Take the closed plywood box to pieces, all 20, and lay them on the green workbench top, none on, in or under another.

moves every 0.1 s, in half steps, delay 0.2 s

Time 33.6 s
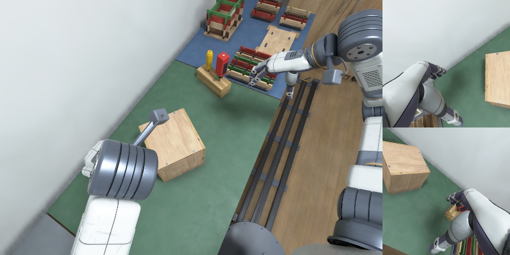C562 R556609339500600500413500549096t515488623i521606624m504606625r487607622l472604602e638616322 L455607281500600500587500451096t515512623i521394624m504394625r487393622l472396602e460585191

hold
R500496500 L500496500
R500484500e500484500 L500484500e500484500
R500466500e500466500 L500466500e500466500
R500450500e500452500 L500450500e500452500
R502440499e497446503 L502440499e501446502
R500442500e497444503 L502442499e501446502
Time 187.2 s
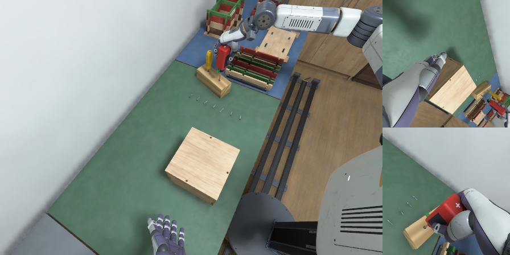C562 R532646412492599492408496540033t528524624i520575626m504569624r488565622l473568609e636591381 L487623258531515594541409501030t555396575i527356597m504346602r482355597l460377585e509594135

R500528500t499537485
R500510497
hold
hold
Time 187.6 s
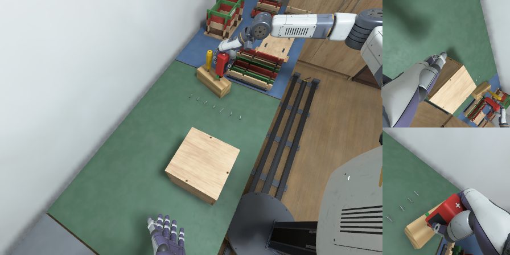C562 R532653413492599492408496540033t529524624i520575626m504569624r488565622l473568609e635593381 L487623258531515594542409501030t555396575i527356597m504346602r482355597l460377585e509594135

hold
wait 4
Rt499520495i500486498m500494498
Rt501500500i500499500m500499500
Rt500498500i500502500m500502500r500502500l500502500
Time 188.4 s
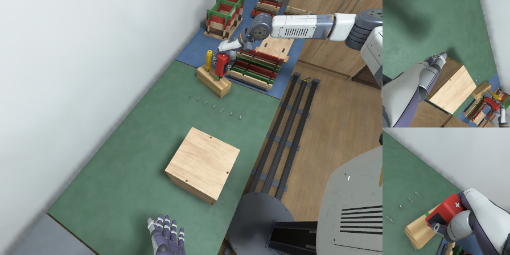C562 R532653412492599492408496540034t529523624i519575626m503569624r488565622l473568609e635593381 L487623258531515594542409501030t555396575i527356597m504346602r482355597l460377585e509594135

Rt500497500i500504500m500505500r500505500l500505500
Rt496489499i500510499m500511500r500515500l500514500
Rt490484500i501514499m500515500r500514500l501516501
Rt489488501i501508500m501511501r500514500
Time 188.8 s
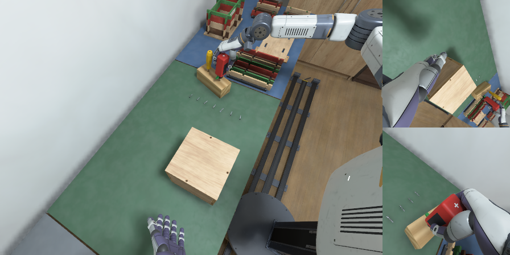C562 R532652412492599492408496540045t529518624i519580626m503575625r488572622l472575609e635593381 L487623258531515594542409501030t555396575i527356597m504346602r482355597l460377585e509594135

R500502500t491495500i501500500
Rt495500500l500502499
Rl499502499
Rt498501500
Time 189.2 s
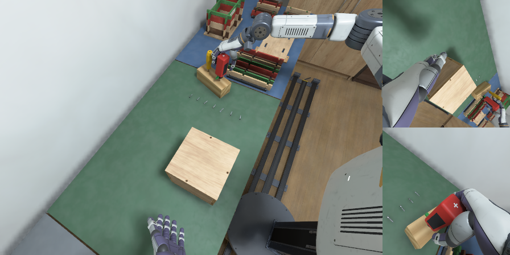C562 R532652412492599492408496540064t517507624i520586625m504586625r488585622l473586610e635593381 L487623258531515594542409501030t555396575i527356597m504346602r482355597l460377585e509594135

hold
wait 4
R500488500
R500464500
R500440500
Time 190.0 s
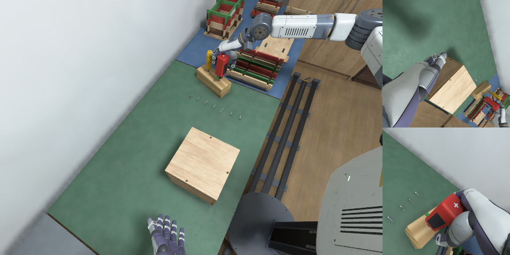C562 R532652412492599492408496540063t515508624i521586625m504586625r488586622l472588609e635593381 L487623258531515594542409501030t555396575i527356597m504346602r482355597l460377585e509594135

R500424500
R500414497
R499398493497502500500
R496408477489508499500
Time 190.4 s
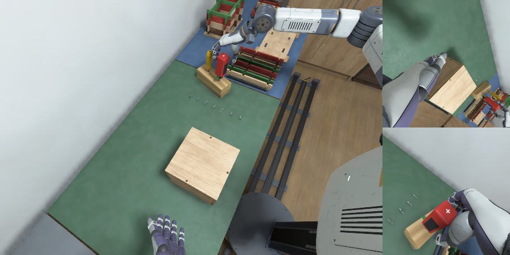C562 R532639412492599492408496540063t515508624i521586625m504586625r488586622l472588609e636590381 L487623258531515594542409501030t555396575i527356597m504346602r482355597l460377585e509594135

R493440456477516498500
R492476438469522498500 L504496507
R491496431465524496500 L512490524
R492502430465526496500 L522482541
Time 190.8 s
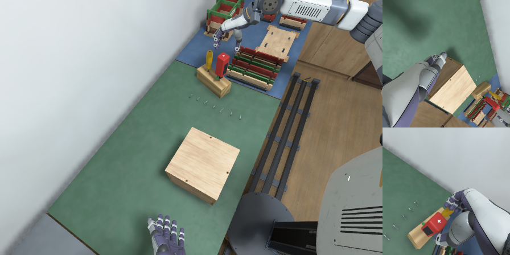C562 R531627406492598484411500546063t515508624i521586625m504586625r488586622l472588609e636588381 L487623258531515594542409501030t555396575i527356597m504346602r482355597l460377585e509594135

R491504428465526496500 L531476555
R492504430466526497500 L531474555
R492502430466524497500e500498500 L526478546
R494502431466524497500e500496500 L515486529
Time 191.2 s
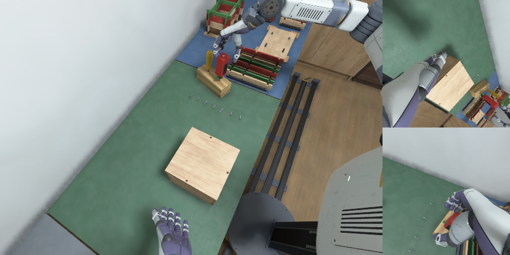C562 R530626392489593464420514559063t515508624i521586625m504586625r488586622l472588609e636588381 L491620266532515594542409501030t555396575i527356597m504346602r482355597l460377585e503603142

R492502430466524497500e500496500 L509492513
R491502428465526496500
R493502427465526496500
R494498429465526496500
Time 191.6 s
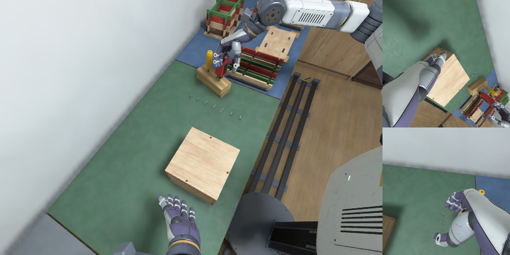C562 R528626376482581444432531567063t515508624i521586625m504586625r488586622l472588609e636588381 L494617271531515594542409501030t555396575i527356597m504346602r482355597l460377585e500606147

R494496429466524497500
R492492430466524497500
R492492430466524497500
R494490429466526497500
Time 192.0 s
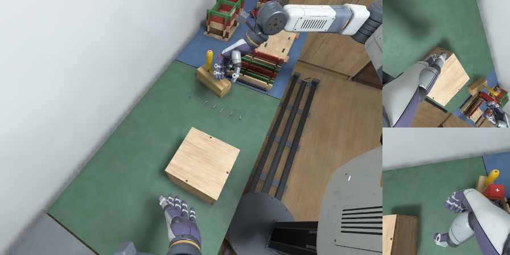C562 R526625362474568431444548568063t515508624i521586625m504586625r488586622l472588609e636588381 L494617271531515594542409501030t555396575i527356597m504346602r482355597l460377585e500606147

R496490427466526497500
R494490429466526497500
R494492429465524496500
R494492426465524496500
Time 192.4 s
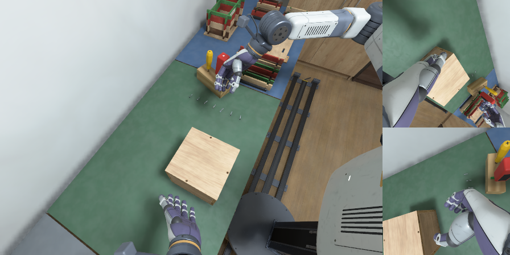C562 R525623350464554424455561565063t515508624i521586625m504586625r488586622l472588609e636589381 L494617271531515594542409501030t555396575i527356597m504346602r482355597l460377585e500606147

R494492426465524496500
R494490426466526497500
R493490424466526497500
R494490426466524497500e484508503
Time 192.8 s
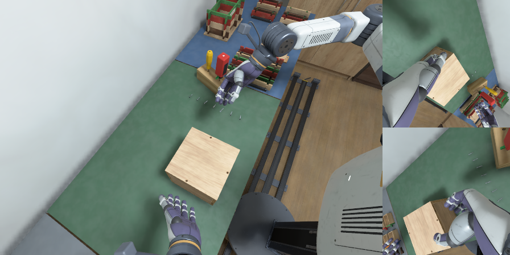C562 R523621336452537421467576556063t515508624i521586625m504586625r488586622l472588609e635591381 L494617271531515594542409501030t555396575i527356597m504346602r482355597l460377585e500606147

R494492429466524497500
R495492439472522498500
R497494450477516498500
R498496470486510499500
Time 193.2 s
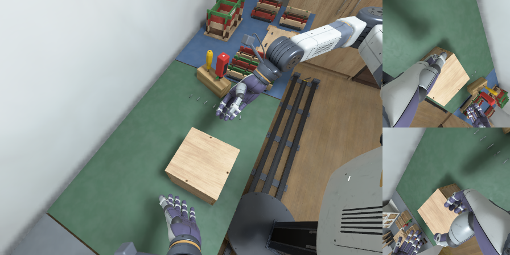C562 R522619322440521423476587543063t515508624i521586625m504586625r488586622l472588609e632593381 L494617271531515594542409501030t555396575i527356597m504346602r482355597l460377585e500607147

hold
hold
hold
R500500500
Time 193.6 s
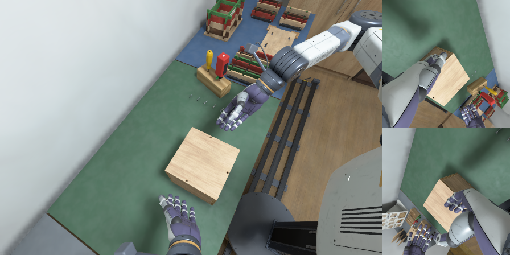C562 R521618317435515425479591537063t515508624i521586625m504586625r488586622l472588609e630594382 L494617271531515594542409501030t555396575i527356597m504346602r482355597l460377585e500607147

hold
Rt505502501i501503500m500501500
Rt529517500i502516498m500510501r500505500l500501500
Rt550542488i504539487m500533498r498520498l497508498
Rt549563469i505547477m500554486r497540490l493518492
Rt519571456i504536477m500548481r496543483l491524485
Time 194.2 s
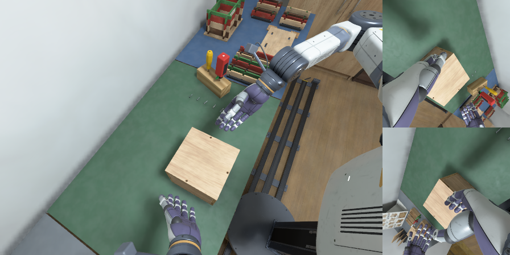C562 R521618317435515425479591537063t546525624i523605622m504600627r487594622l471591608e630594382 L494617271531515594542409501030t555396575i527356597m504346602r482355597l460377585e500607147

Rt491557461m500527483r497531483l491527477
Rt483532478i501508492m500510491r498515489l494517484
Rt489511493m500507493r499508492
Rt493504499r499506494
